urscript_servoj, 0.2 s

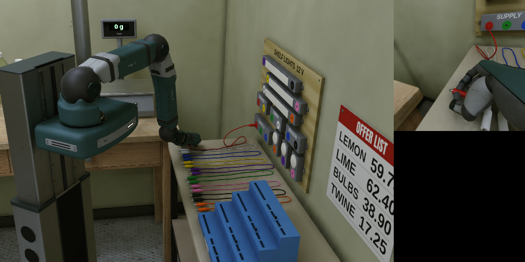R joints -80 75 99 -49 59, 132 601 1, -42 57 -70, 81 59 0, 1, tips 18 33 108, 19 53 109, 7 45 63. Torso joints 810. Base. Camera 879 -1002 854, -37 83 -41, 91 41 2
servoj([-1.3912, 1.3096, 1.7217, -0.8627, 1.0337])
rq_move(253)
set_thumb([0.018, 0.033, 0.108])
set_index([0.019, 0.053, 0.109])
set_middle([0.007, 0.045, 0.063])
set_torso([0.810])
set_base([0.000, 0.000, 0.0000])

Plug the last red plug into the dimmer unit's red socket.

servoj([-1.3920, 1.3115, 1.7193, -0.8613, 1.0308])
rq_move(255)
set_thumb([0.019, 0.055, 0.092])
set_index([0.025, 0.027, 0.087])
set_base([0.000, 0.000, 0.0002])
